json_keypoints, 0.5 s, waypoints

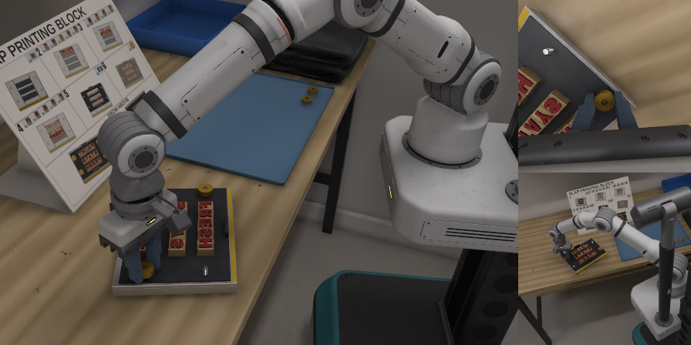R 589 418 43, 0 0 -100, 53 85 0, 26. Camera 397 988 655, 4 -81 -59, -100 -8 5
{"arm": {"points": [588.4, 417.9, 162.8, 576.3, 398.1, 42.8, 600.7, 437.4, 42.8]}}

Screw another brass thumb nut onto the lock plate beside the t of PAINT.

{"arm": {"points": [588.6, 417.9, 162.4, 570.2, 421.1, 42.4, 606.7, 414.2, 42.4]}}
